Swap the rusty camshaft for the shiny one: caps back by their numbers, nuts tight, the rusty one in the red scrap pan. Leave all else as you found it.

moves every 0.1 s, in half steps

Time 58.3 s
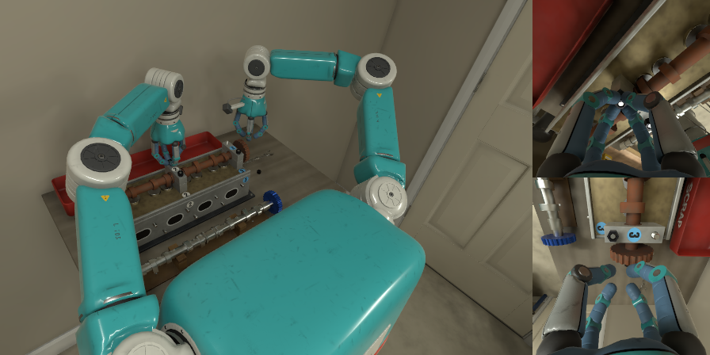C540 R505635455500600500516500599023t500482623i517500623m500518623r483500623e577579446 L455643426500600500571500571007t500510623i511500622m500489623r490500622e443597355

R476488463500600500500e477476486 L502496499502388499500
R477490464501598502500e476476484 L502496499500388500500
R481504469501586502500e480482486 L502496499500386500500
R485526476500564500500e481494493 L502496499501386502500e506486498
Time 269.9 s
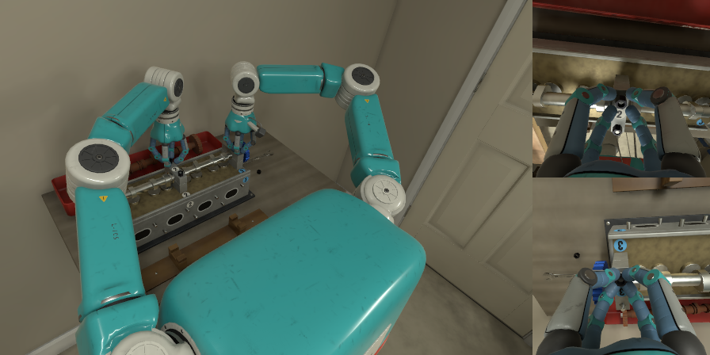C540 R498643446500600500403500523009t500488623i511500623m500511623r488500623e571588451 L455643426500600500487500599021t500517623i517500623m500483623r483500623e443598355

R502496499500614500500e499484493 L502496499502388499500
R502496499500614500500 L502496499500388500500
R502496499500612500500i489500494m500488493r510500495 L502496499500386500500
R502496499500612500500e501484492 L502498499500386500500
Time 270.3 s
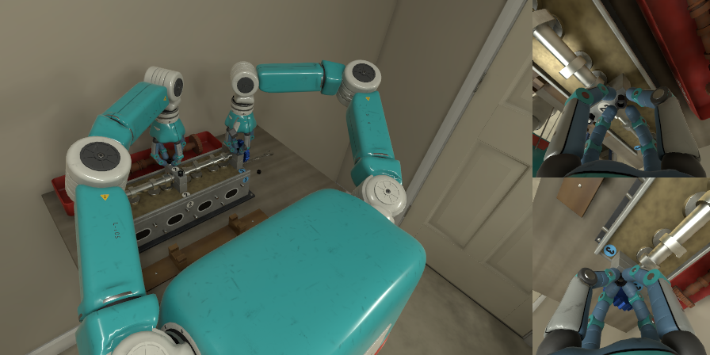C540 R498643446500600500452500588009t500488623i511500623m500511623r488500623e571585450 L455643426500600500418500557021t500517623i517500623m500483623r483500623e443596355

R502496499500612500500 L502498499500388500500
R502496499501612502500t500507496i491500495m500490494r508500495 L502496499500388500500
R502496499501614502500e501480489 L503496497500388500500
R503496497500614500500 L500498497501388502500
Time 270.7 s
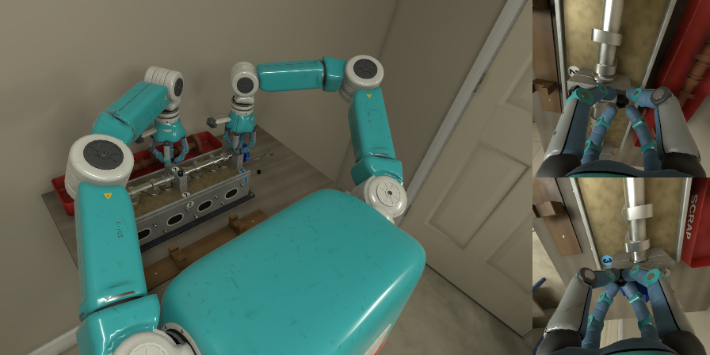C540 R498643447500600500533500594009t500488623i511500623m500511623r488500622e571581448 L455643426500600500403500478021t500517623i517500623m500483623r483500623e444595355

R502496499500612500500r508500496 L500496497501388502500
R502496499501604502500e499482490 L502496499502394499500
R503496497501566502500 L503496497502432499500
R500496497500524500500
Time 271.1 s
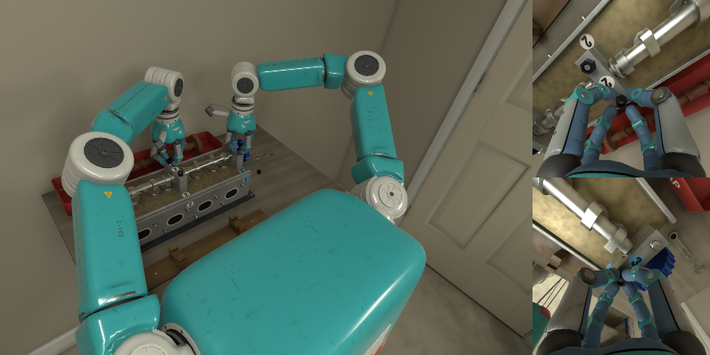C540 R498643447500600500581500559009t500488623i511500623m500511622r488500622e571578446 L455643426500600500433500426021t500517623i517500623m500483623r483500623e444593354

hold
R500496497500500500500
L502496499500500500500
hold
L502498499
